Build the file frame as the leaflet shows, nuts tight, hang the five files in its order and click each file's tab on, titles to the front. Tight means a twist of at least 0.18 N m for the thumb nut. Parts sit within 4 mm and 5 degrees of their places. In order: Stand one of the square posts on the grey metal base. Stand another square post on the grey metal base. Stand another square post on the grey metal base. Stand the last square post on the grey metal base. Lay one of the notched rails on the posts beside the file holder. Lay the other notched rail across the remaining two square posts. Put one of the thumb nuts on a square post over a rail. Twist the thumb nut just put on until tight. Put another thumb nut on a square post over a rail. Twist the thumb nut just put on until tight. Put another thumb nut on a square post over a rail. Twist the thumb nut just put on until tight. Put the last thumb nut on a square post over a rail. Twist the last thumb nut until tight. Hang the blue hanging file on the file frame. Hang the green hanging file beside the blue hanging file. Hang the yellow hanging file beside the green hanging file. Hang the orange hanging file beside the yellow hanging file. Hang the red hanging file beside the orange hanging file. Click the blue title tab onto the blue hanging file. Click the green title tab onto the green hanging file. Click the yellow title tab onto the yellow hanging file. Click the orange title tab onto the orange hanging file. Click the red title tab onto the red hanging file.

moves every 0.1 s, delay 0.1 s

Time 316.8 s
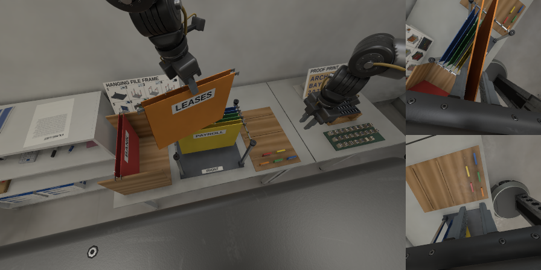C559 R602630343500600500520500402024e642543303 L496582344526596511545498411024e422502310 E488559

L542511500504528495500
L528528500503518496500e518519511
L513545500501509498500
L501556499
L498558499500500500500
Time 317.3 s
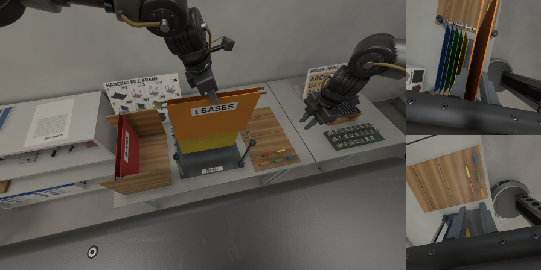C559 R602630343500600500520500402024e642543303 L508599344534594506518499402024e430513316 E488559

L498557500
L499556500
L500556499
L500556499
L499556499
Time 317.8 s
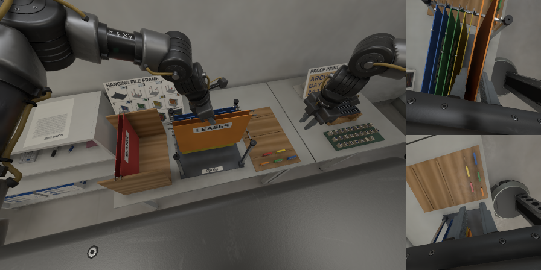C559 R602630343500600500520500402024e642543303 L508628344533594506519500402024e432534322 E488559

L499552500e506536504
L499542499e506529502
L500529500e505520502
L500514499
L500504500
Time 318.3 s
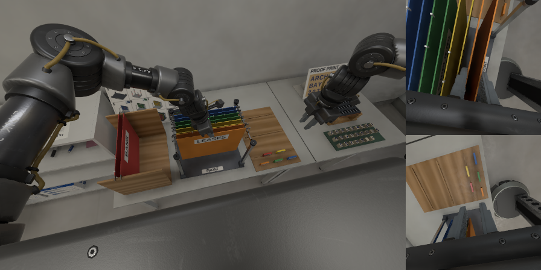C559 R602630343500600500520500402024e642543303 L508646344534594506519500402024e435547323 E488559

hold
hold
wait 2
L500502499
L500504499
L500505500
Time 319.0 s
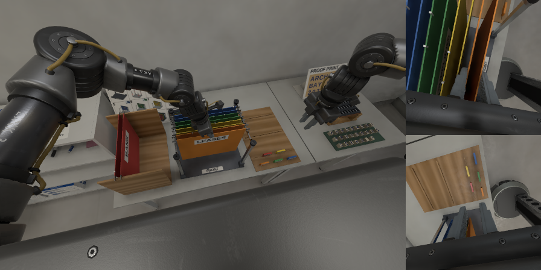C559 R602630343500600500520500402024e642543303 L508647343533594506519500402024e435548323 E488559

L499504500
L499504500
L499505500
L500505500
L500504499
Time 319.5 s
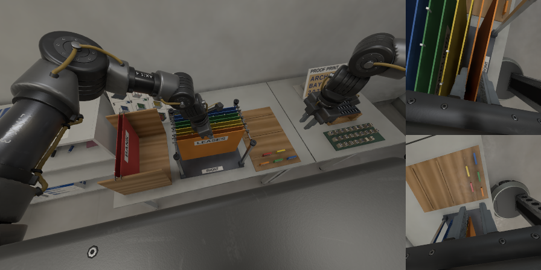C559 R602630343500600500520500402024e642543303 L508650344534594506519500402024e436550323 E488559

hold
L500500500
hold
hold
hold
hold
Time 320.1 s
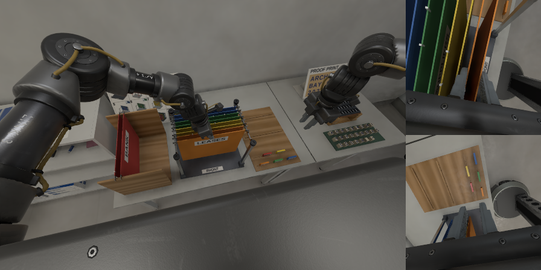C559 R602630343500600500520500402024e642543303 L508650344534594506519500402024e436550323 E488559

hold
L499500499500500500514
L499500499500500500507
hold
hold
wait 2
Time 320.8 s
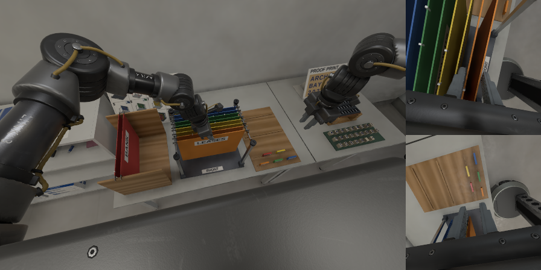C559 R602630343500600500520500402024e642543303 L508650344534594506519500402031e435550323 E488559

hold
hold
L500493500
L500485500
L500476500
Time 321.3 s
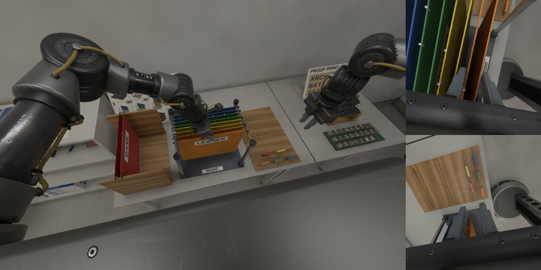C559 R602630343500600500520500402024e642543303 L508647344534594506519500402031e435548323 E488559

L498471499500499500500
L488465499499495501500
L475464498498489502500
L458476497497482503500
L446492495497477504500
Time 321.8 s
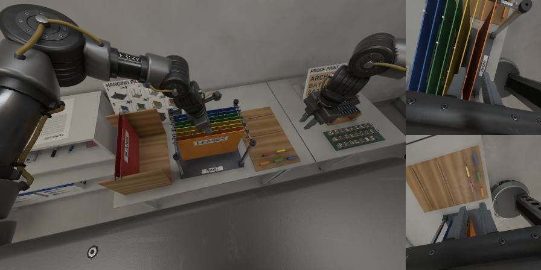C559 R602630343500600500520500402024e642543303 L501633343531595509529499404031e425536322 E488559

L440501495497474504500
L438503495498472504500e458493491
L439503495498472503500
L439503495499472503500
L441502495500473502500
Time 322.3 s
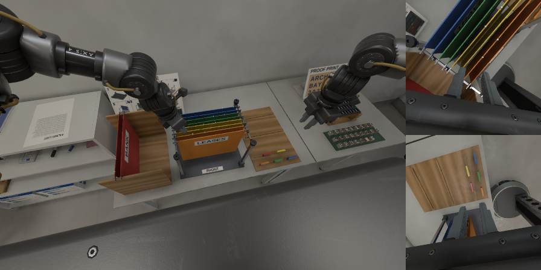C559 R602630343500600500520500402024e643543303 L472633341520597517569498428031e404534317 E488559

L440503495500473502500
L439503495501473502500e464496483
L440503495501473501500
L440502495502473501500
L440502495503473501500
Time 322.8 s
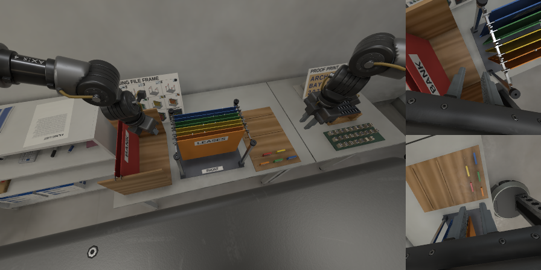C559 R602630343500600500520500402024e642543303 L438634338506596526596501473031e384533307 E488559

L440502495504473500500
L441503495504473499500e464502472
L447509495504477499500e467512473
L456517496504481500500e472524477
L472524497503488500500
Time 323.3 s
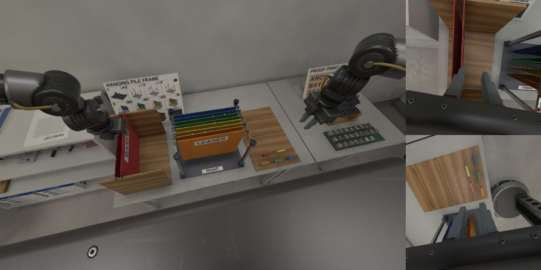C559 R602630343500600500520500402024e643543303 L412637336496595532599500513031e366539294 E488559

L487526499502494500500
L496518500
L500507500
hold
L501500499500500500500
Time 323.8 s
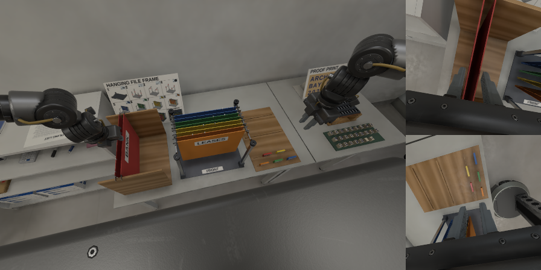C559 R602631343500600500520500402024e642543303 L407646336493594534598500521031e364546292 E488559

hold
L500504501
L502513501
L502518501
L501517500
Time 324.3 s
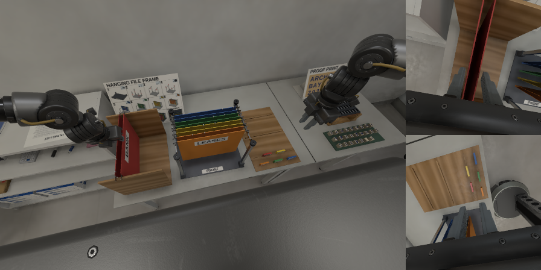C559 R602630343500600500520500402024e642543303 L407649336493594533598500521031e365549293 E488559

L500511500
L500506500
hold
hold
hold
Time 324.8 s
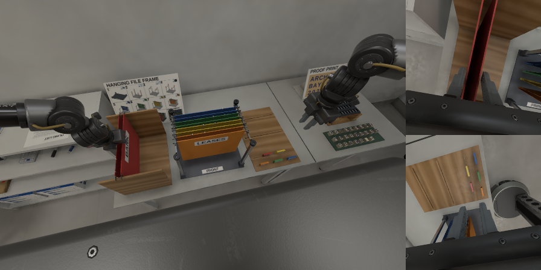C559 R602630343500600500520500402024e642543303 L407653336493594534598500521031e365551293 E488559

L500500500500500500469
hold
hold
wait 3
L500491499
L500480499
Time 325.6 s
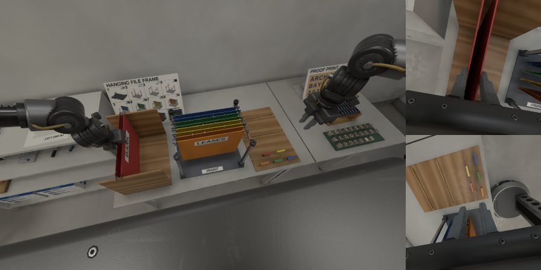C559 R602630343500600500520500402024e642543303 L407652336493594534598500521024e365551293 E488559

L500467500
L500458500e500467499
L500449500
L500444500
L500441501
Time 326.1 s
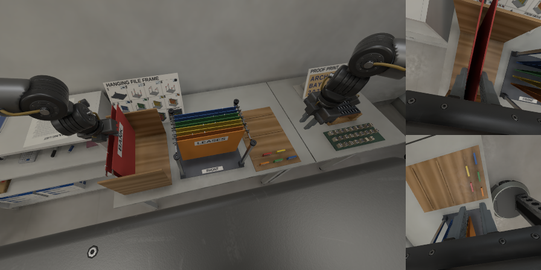C559 R602630343500600500520500402024e642543303 L407630336493594534598500521024e364534291 E488559

L500442500
L500442500e503457487
L500442500
L500442500
L502442500
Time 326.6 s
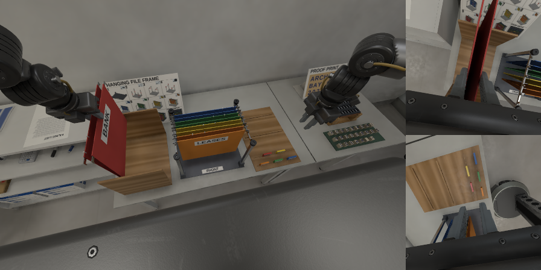C559 R602630343500600500520500402024e642543303 L407601336493594534598500521024e364514283 E488559

L509445501499504500500
L519453501498509501500e515468494
L536470500497516501500e522474506
L552487500496522501500
L560498499495526501500
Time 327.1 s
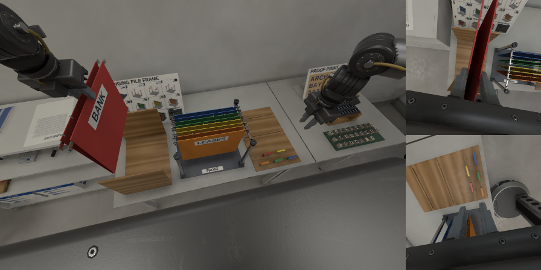C559 R602630343500600500520500402024e643543303 L424582336499595530600502496024e372501283 E488559

L562501500495527501500
L560501500497527500500
L559500499498526499500e533496523
L559500497498526499500e535496522
L559499498498527498500e536498521
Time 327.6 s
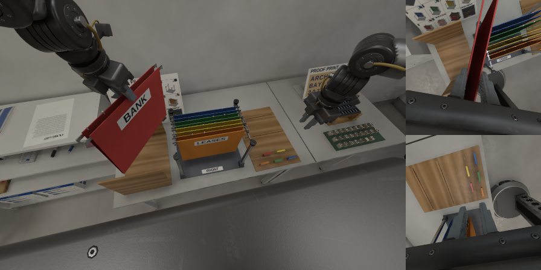C559 R602630343500600500520500402024e643543303 L451582335510597523590501456024e390498296 E488559

L560500498499527498500e535500520
L560499500500527498500
L560500499501526498500
L560499499501527497500
L559500498501527496500
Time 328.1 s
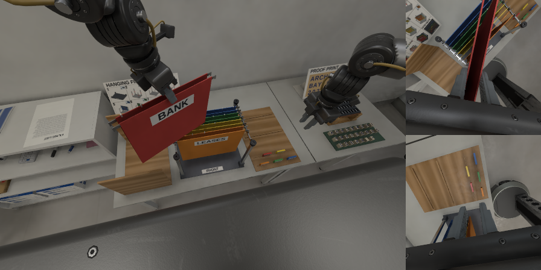C559 R602630343500600500520500402024e642543303 L481582334522597515559499419024e409499306 E488559

L559499498502526496500e538504512
L558502499503525495500e539506511
L555508499503524496500e538510511
L538526499502517497500e527521514
L519544500502508498500e515530516
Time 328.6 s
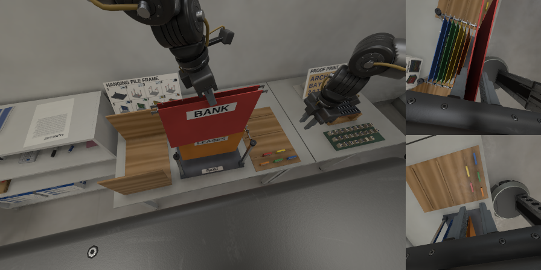C559 R602630343500600500520500402024e642543303 L509586334532594506521499402024e428504312 E488559

L504555501501502498500e506537517
L498558500e504539516
L496559500500500500500e505540514
L498558499e506541512
L500558499e507541510
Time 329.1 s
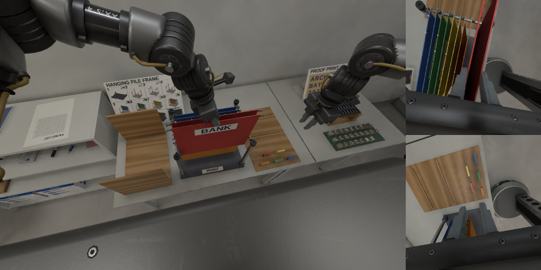C559 R602630343500600500520500402024e643543303 L511618334534594506519500402024e432524320 E488559

L500558499
L499556500
L498553500
L498542500
L499530499
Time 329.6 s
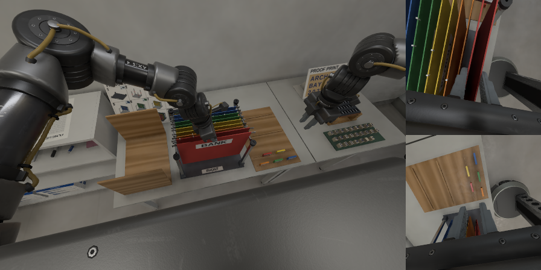C559 R602630343500600500520500402024e643543303 L510642334534594506519500402024e435544322 E488559

L500515499
hold
hold
hold
L499500500
hold
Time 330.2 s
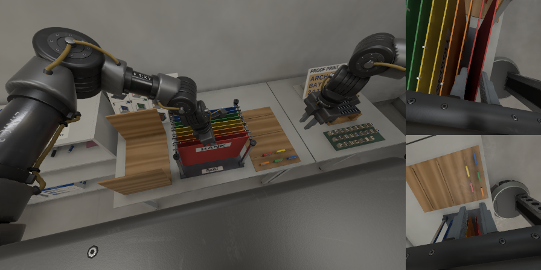C559 R602630343500600500520500402024e642543303 L510646334534594506519500402024e435548323 E488559

hold
L500501500
L500502500
L500504499
L500505499
L500505500
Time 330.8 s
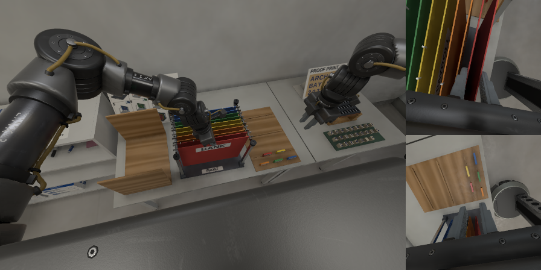C559 R602630343500600500520500402024e642543303 L510648334533594506519500402024e435549323 E488559

L500505500
L500505500
L500505500
hold
L500500500
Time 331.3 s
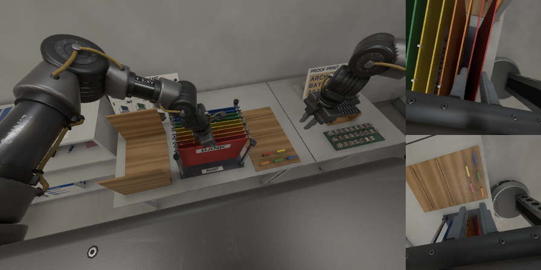C559 R602630343500600500520500402024e642543303 L510650334534594506519500402024e435551323 E488559

L499500500
hold
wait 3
L500500500500500500514
L500500500500500500507
hold
